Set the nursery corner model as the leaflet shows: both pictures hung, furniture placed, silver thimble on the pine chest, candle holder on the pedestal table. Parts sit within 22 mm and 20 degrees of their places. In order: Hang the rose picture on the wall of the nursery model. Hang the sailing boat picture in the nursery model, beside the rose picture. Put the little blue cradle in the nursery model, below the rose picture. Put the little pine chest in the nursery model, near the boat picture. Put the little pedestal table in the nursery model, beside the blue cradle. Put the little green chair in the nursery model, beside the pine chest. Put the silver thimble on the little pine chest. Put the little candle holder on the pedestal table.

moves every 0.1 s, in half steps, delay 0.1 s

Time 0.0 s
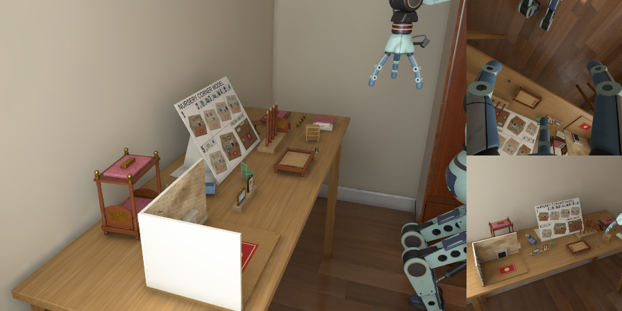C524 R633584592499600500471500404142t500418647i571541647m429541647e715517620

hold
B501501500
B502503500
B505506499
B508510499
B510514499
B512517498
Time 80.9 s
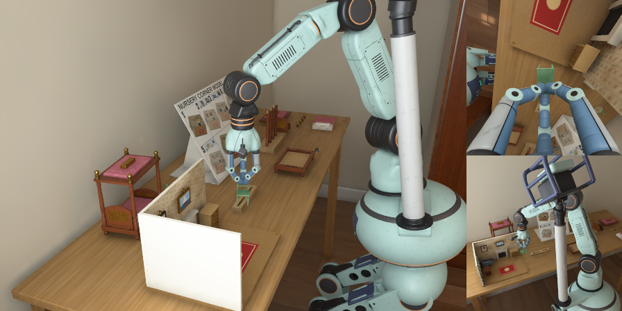C524 R509631503501600501421500562000t500494646i506504646m491506646e575527536

R513534450498534501500
R510522471500520500500
R504510486
R502506492498504499500
hold
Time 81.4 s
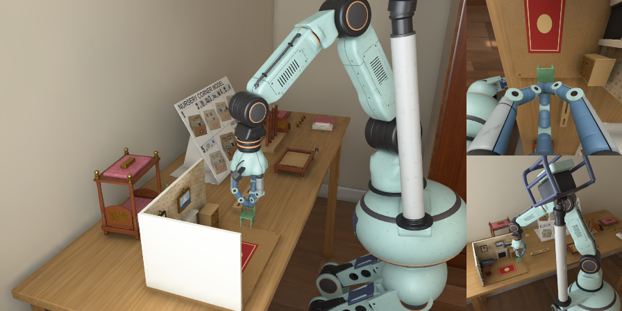C524 R512638493501600501437500578000t500494646i506504646m491506646e573529532

hold
hold
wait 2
R500506500
R500514500499502498500
R500524500499504496500
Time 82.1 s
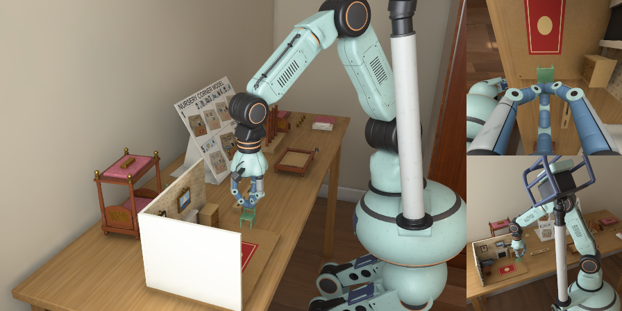C524 R512639492501600500438501578000t500494646i506504646m491506646e572529532

R501530498497506495500
R502526499
R502518501
R500508500500500500500
hold
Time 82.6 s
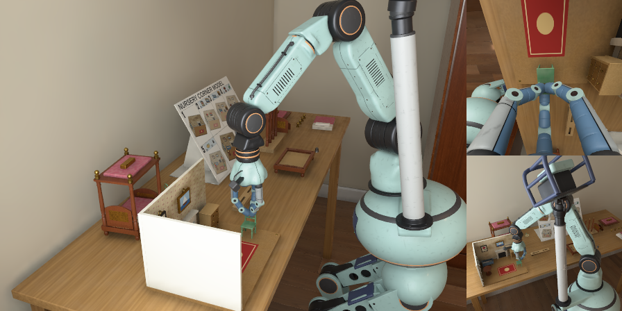C524 R512645492504600498441504580000t500494646i506504646m492506646e569531531

hold
Rt500504498i495497497m505496497
Rt500499500i499500500m501500500
Rt500498500i502501500m498501500
Rt500496500i504502500m497502500
Rt500492500i505503500m494503500
Ri505503500m494503500
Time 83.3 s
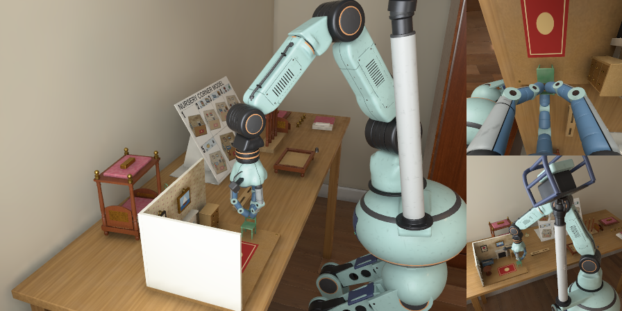C524 R512646492504600498441504580008t500489647i510506646m488508647e569531531

Rm498500500
hold
hold
Rm501499500
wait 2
R500488500
R499476502
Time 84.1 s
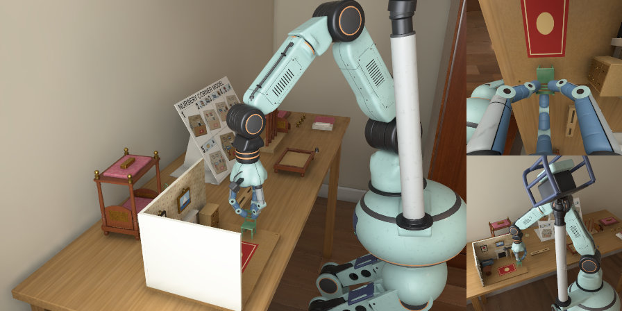C524 R512646492504600498441504580015t500485647i513508646m486508647e569531531

R502472509
R507476520t500496500i503502500m497502500
R516478548
R525476577500498500500
R531474601501494502500
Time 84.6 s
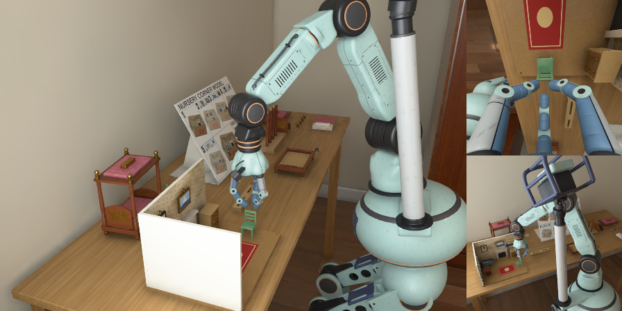C524 R514639498504600498441504580020t500482647i515509646m485509647e574528535

R536472615501490502500
R537472619503488503500
R536472623503484505500
R537474626505482505500
R537476626505482505500
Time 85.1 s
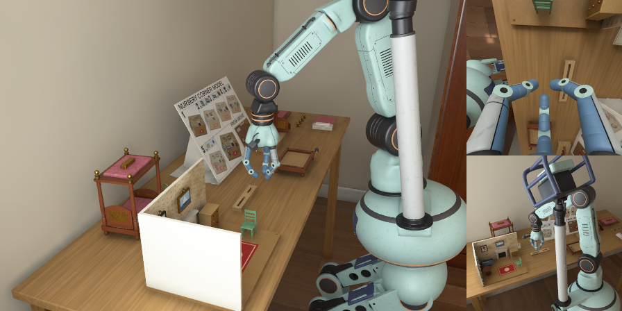C524 R524631531499600499432500573022t500481647i516510646m483510647e596519548

R535480625504480507500
R537484628506478508500
R539488628507478506500
R542490625507480506500
R544496623507480506500
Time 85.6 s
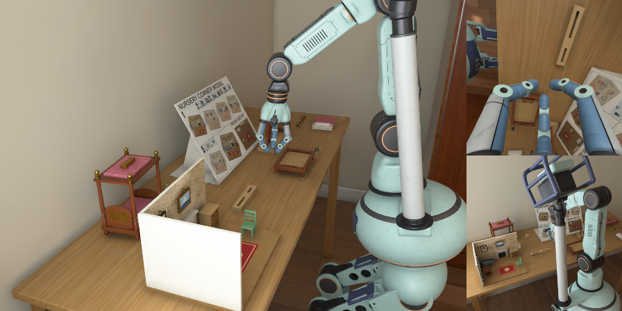C524 R533627562493600501421494560022t500481647i516510646m483510647e609517547

R550502623507480506500
R555510620507480506500
R560516617509482504500
R566526610507484504500
R573534606505486503500
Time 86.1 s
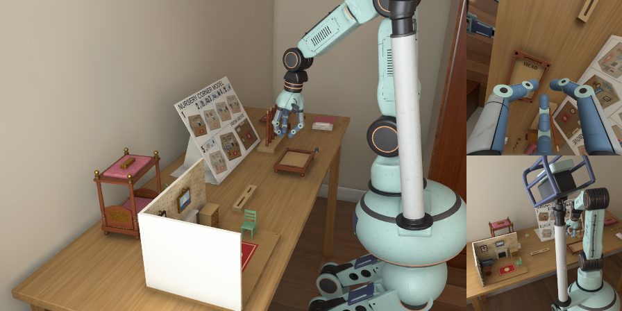C524 R548629597486599505411486543022t500481647i516510646m483510647e606517544

R579542601505490503500
R583548592506492502500
R589554587
R588558581
R581558569
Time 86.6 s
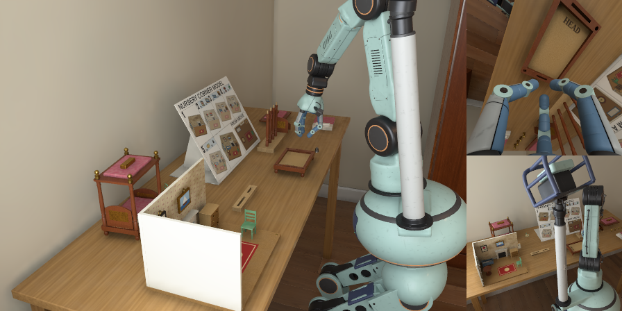C524 R568639620483598506408482536022t500481647i516510646m483510647e599519555

R572552556
R548536537
R528522520
R514512510
R507508506
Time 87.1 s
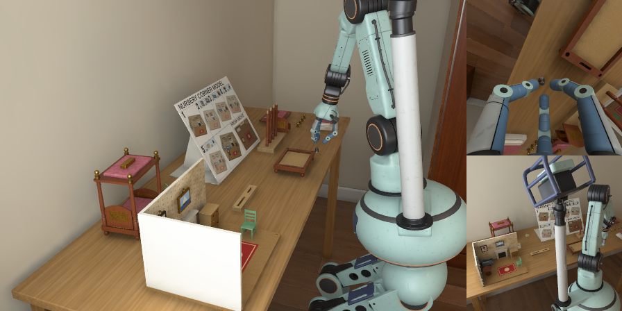C524 R584651633484598506408483536022t500481647i516510646m483510647e597524572

hold
hold
hold
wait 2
R498504501
R495508505
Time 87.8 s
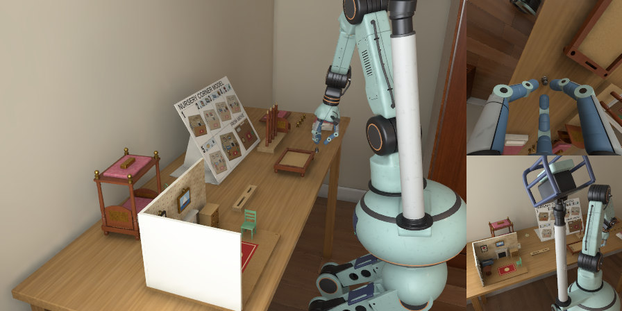C524 R585651633484599506408483536022t500481647i516510646m483510647e597524572

R491518510
R491528512
R491532510
R495534505
R498526501
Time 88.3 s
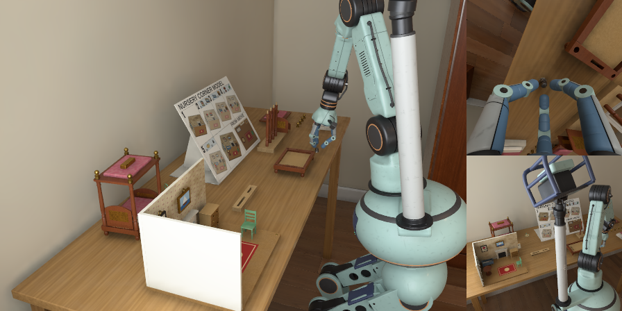C524 R583657635484599506408483536022t500481647i516510646m483510647e595527578

R500516500
hold
R500502500
hold
Rt500505500i496498500m505497500
hold
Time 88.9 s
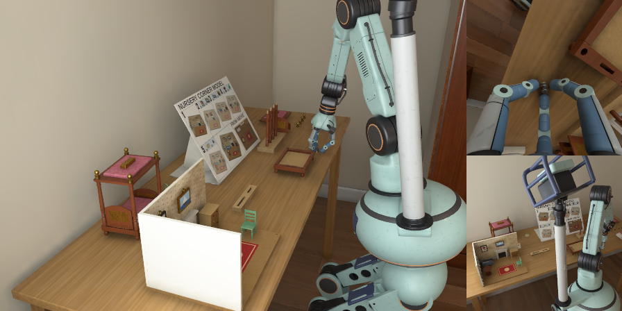C524 R582661636484599506408483536022t500481647i516510646m483510647e594528581

Rt500505500i496497500
Rt500505500i496497500m505497500
Rt500505500i496497500m505497500
Rt500501499i499499499m502499499
Rt500503497i494497496m505497496
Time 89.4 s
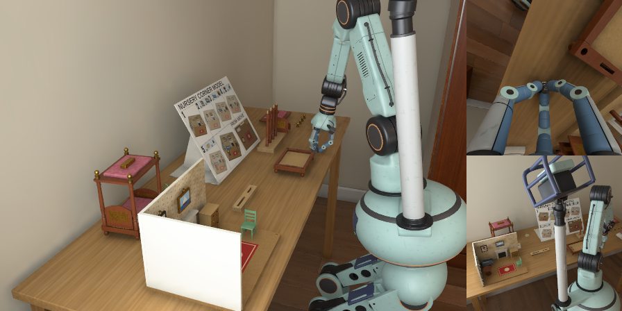C524 R582661636484599506408483536010t500488647i512507648m489506648e594528581

Rt500504497m506496495
Rm506497497
hold
Ri495497498
hold
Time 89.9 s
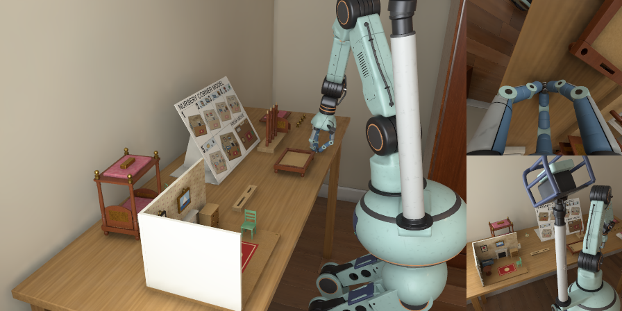C524 R582661636484599506408483536009t500488646i511507646m489506647e594528581

hold
R499490498
R495480495
R482468481
R466456464
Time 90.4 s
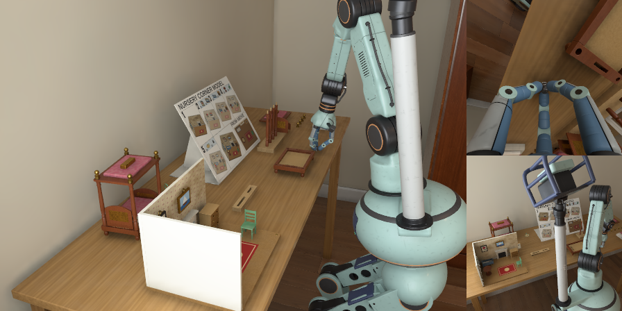C524 R581657634484599506408483536009t500488646i512507646m489506647e595526577

R450440446
R439428432499500502500
R435426425
R431426418
R430430413
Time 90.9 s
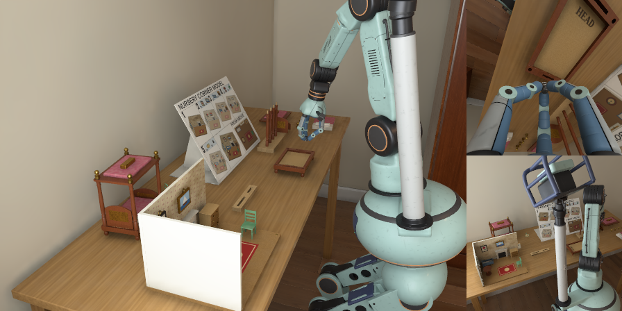C524 R565638616484598507408482536009t500488646i512507646m489506647e600519552

R431436409499500502500
R430448405
R429460399
R429474392
R432486391
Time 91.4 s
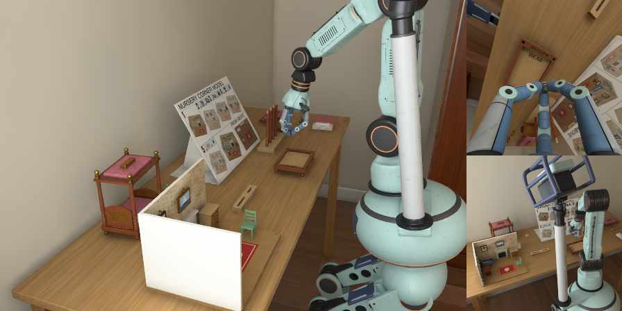C524 R546626589483598508409481536009t500488646i512507646m489506647e614517539

R431496387
R430504389499500502500
R428512388
R428514390t500503499i495496497m506499497
R426514389497498503500
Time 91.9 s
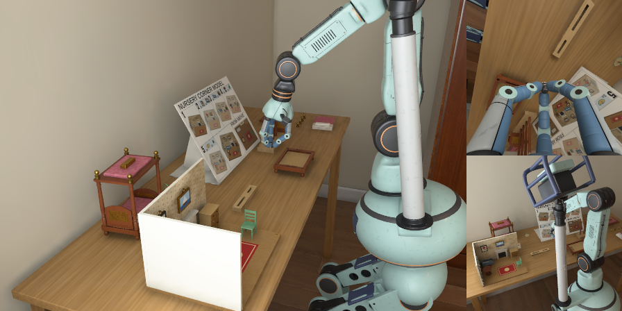C524 R527627560482598509409480536009t500488646i512507646m489506647e610517547

R426516389
R428518390
R428518390499500502500
R424518389
R425518391
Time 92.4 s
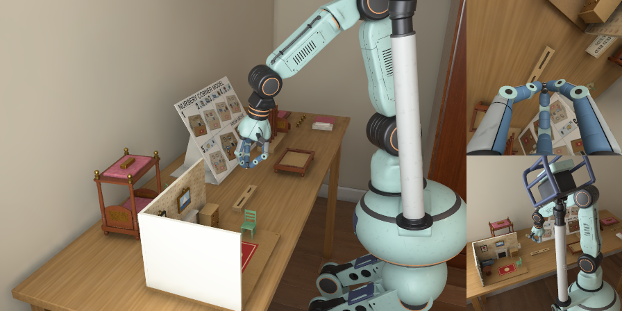C524 R508630530481598509409479536009t500487646i512506646m490506646e589521545

R425518391i494498497m504497498
R425520393
R431520401
R440518414
R459512442
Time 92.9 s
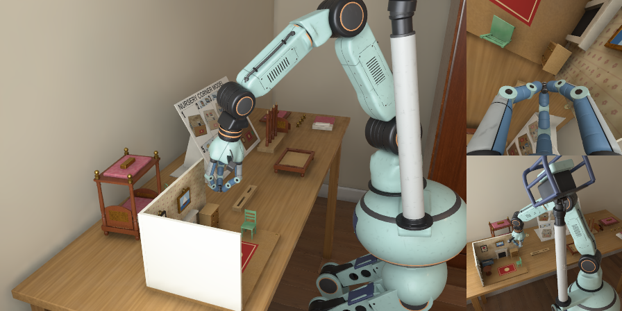C524 R489635503481598509409479536009t500487646i511506646m489506646e569531533

R477508469
R488506484
R494504492499500502500
R497502497
hold
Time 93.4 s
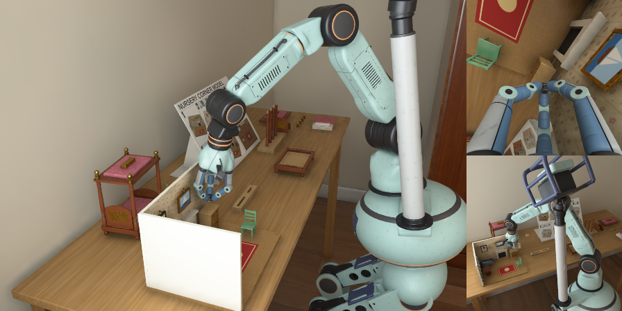C524 R486636499480598508409478536009t500487646i511506646m489506646e565534530

hold
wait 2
R500506500
R498512501
R498522501
R498530501
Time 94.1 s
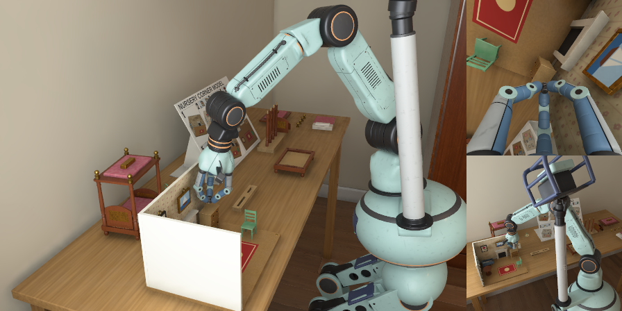C524 R485639499480598508409479536009t500487646i511506646m489506646e564535530

R498526501
R498518501
hold
R500502500
hold
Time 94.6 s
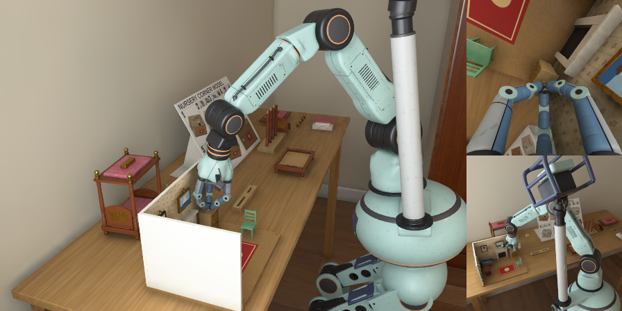C524 R485643499480598508409478536009t500487646i511507646m489506646e562536529

Rt500504498i495496497m506499497
Rt500503499i496497498m504499498
R500498500t500501500i499499500m501500500
R500496500t500499500i501501500m499500500
Rt500497500i503502500m497501500
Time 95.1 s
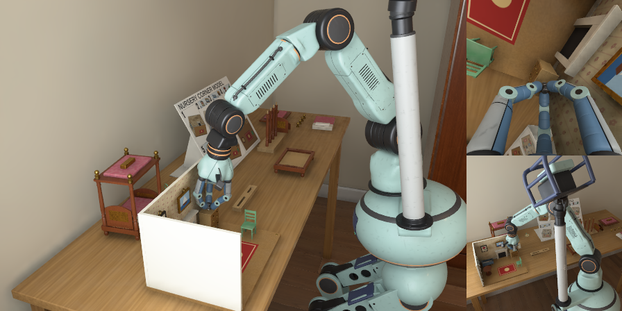C524 R485642499480598508409478536011t500487647i512507647m488506647e562536529

Rt500496500m497502500
hold
Rt500498500m498502500
R500498500t500499500
R502488501t500499500
R506476502i501501500
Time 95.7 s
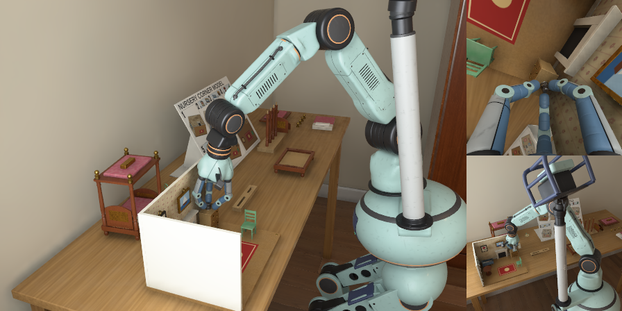C524 R485642499480598508409478536018t500483647i515508646m485509647e563536529

R518466509
R533458523499498498500
R545444547497498495500
R552436570498500493500
R542444592498500491500
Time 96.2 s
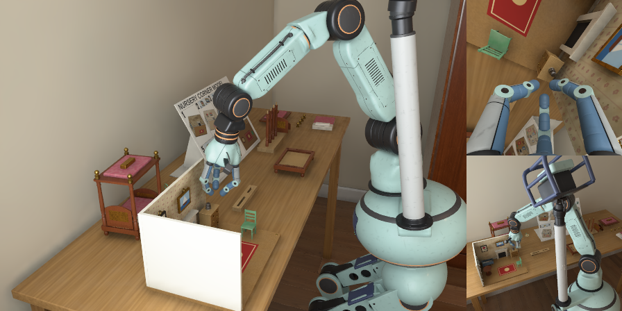C524 R493630506482598507409481535020t500482647i516509646m485509647e575527537

R523462608496500491500
R492488616497500489500
R464508615497498489500
R440526604497498489500
R422536591497500489500
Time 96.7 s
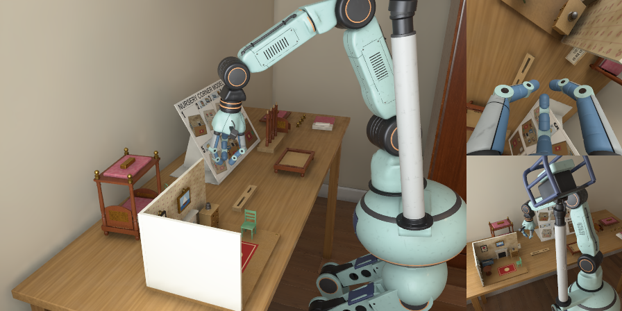C524 R494624533490599503407489535020t500482647i516509646m485509647e578526545

R410542576498500491500
R400546565498500493500
R393548553498498493500
R391550544499498496500
R400546534501500498500
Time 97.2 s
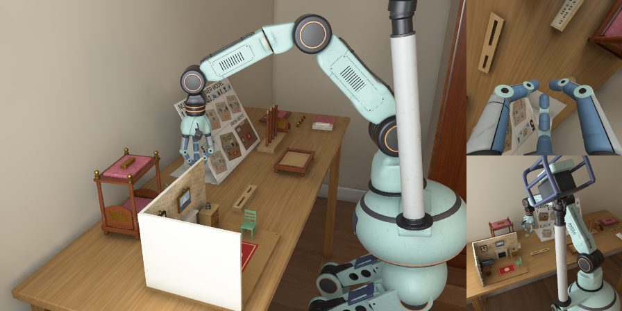C524 R467637554500600499406500534020t500482647i516509646m485509647e547549551

R417538524
R445526514
R469516506
R485508502
R492504500
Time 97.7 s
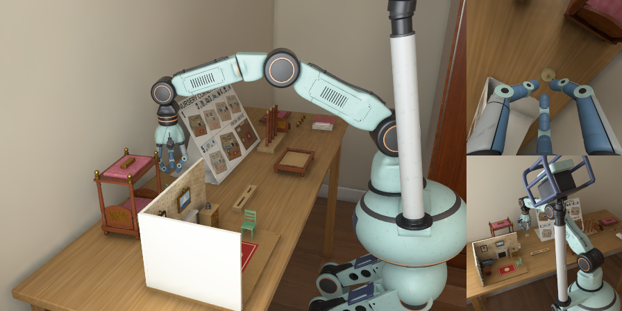C524 R452644559500600500406501535020t500482647i516509646m485509647e536565552

hold
hold
hold
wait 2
R498508501
R497518503
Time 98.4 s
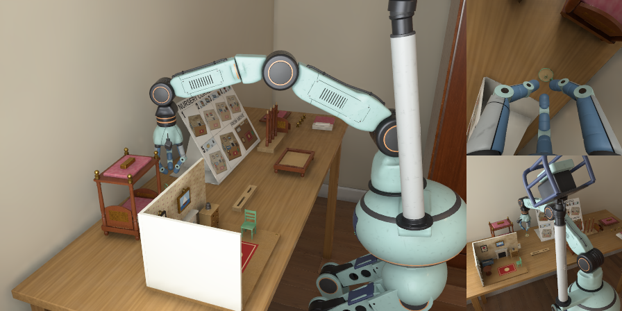C524 R451645559500600500406500535020t500482647i516509646m485509647e536566552

R494534507
R492548506
R495554505
R498554501
R500540500
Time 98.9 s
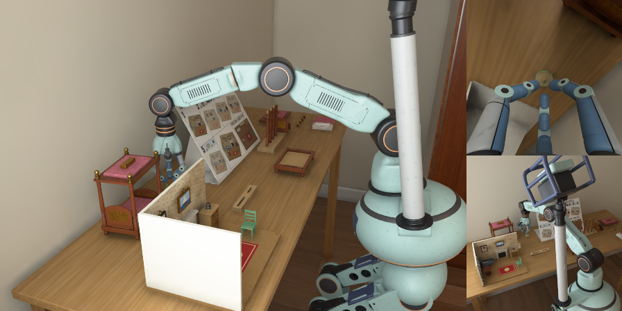C524 R449656560500600500406500535020t500482647i516509646m485509647e533572553

R500526500
R500510500
hold
hold
Rt500505500i496498500m504497500
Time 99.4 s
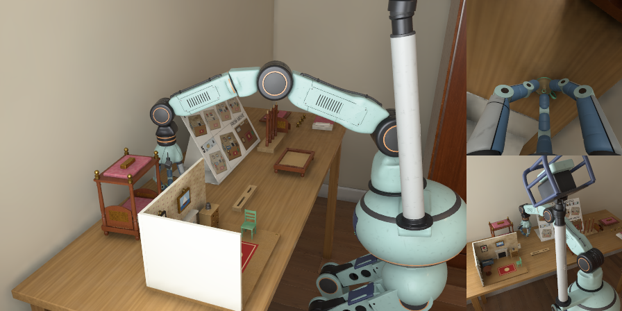C524 R449661560500600500406500535020t500482647i516509646m485509647e532574553

hold
Rt500505500i496498500m504497500
Rt500505500i496497500m505497500
Rt500505500i496497500m505498500
Rt500505500i496497500m505498500
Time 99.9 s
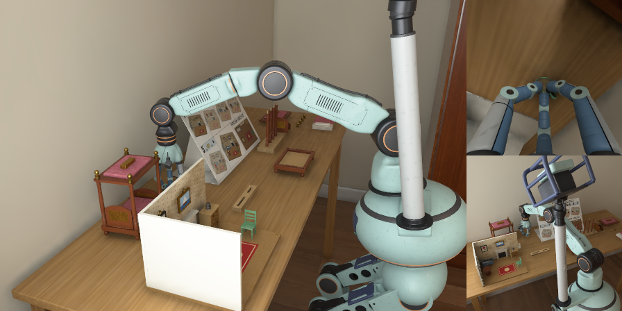C524 R449660560500600500406500535006t500490647i510506647m491505647e532573553

Rt500502500i499500500m501499500
Rt500504498i495497497m505497497
Rt500504497i494496496m506496496
hold
Ri494497497
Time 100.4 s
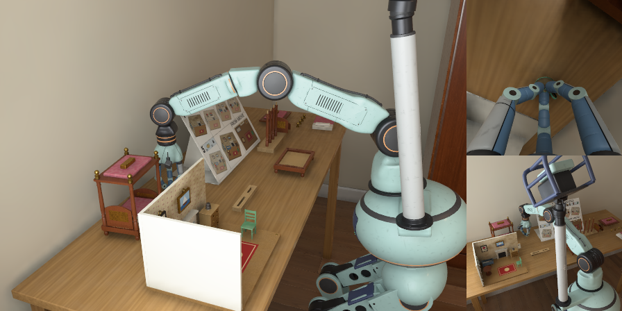C524 R449660560500600500406500535003t500491647i510505647m492504647e532573553

Rm506498497
hold
R500498500
R501490498
R505478497
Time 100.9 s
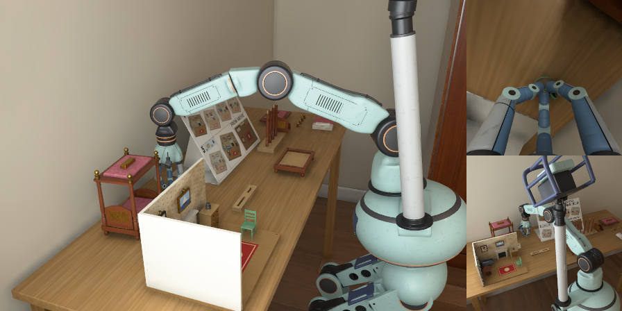C524 R449660560500600500406500535003t500491646i510505647m492504647e532573553

R516460488
R529442475
R543422462
R553408454
R557402447
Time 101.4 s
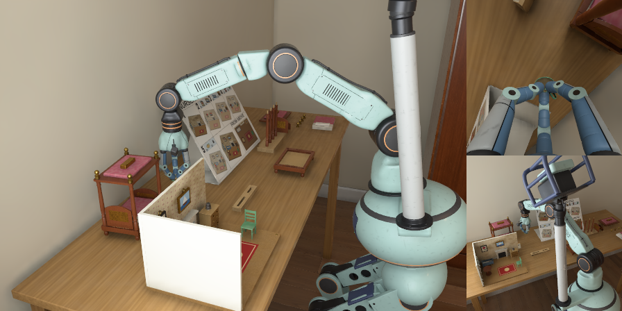C524 R458642552499600500406499535003t500491646i510505647m492504647e542556549

R558402443501502498500
R560402437499508498500
R560408437498516499500
R560410429496528499500
R558418422496538499500
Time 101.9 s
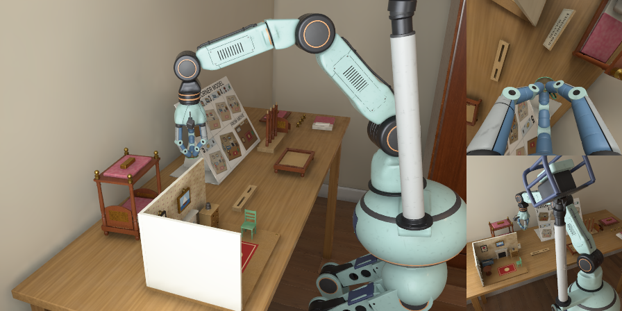C524 R473619537499600499410499543003t500491646i510505647m492504647e556540545

R554430411494546498500
R553446402494552498500
R548468389492556498500
R540490380492560498500
R529514382492560498500
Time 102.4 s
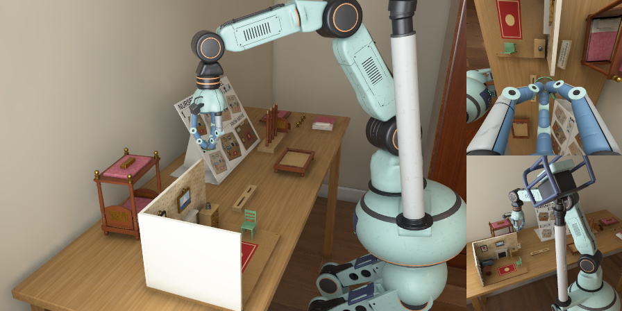C524 R488605507497600494443503582003t500491646i510505647m492504647e571529538

R521534381490562497500
R514548386490562497500
R507556388490560497500
R504564389491558496500
R502568389491556496500
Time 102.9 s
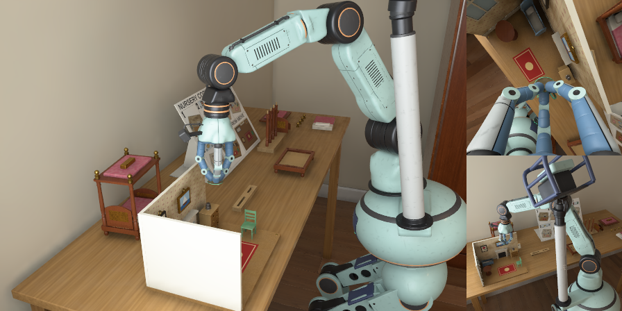C524 R491616479495599489490510599003t500491646i510505647m492504647e568532529

R499570392491550496500
R498570398490546497500
R495568408492538498500
R496556422494526498500
R497540448496516499500
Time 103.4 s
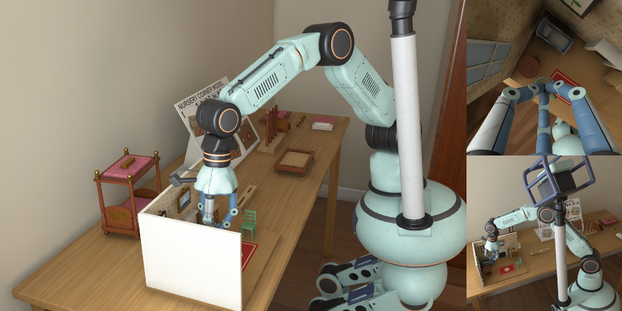C524 R491635450494599485533516593003t500491646i510505647m492504647e558545512

R497524470
R497510487
R500506494
hold
hold
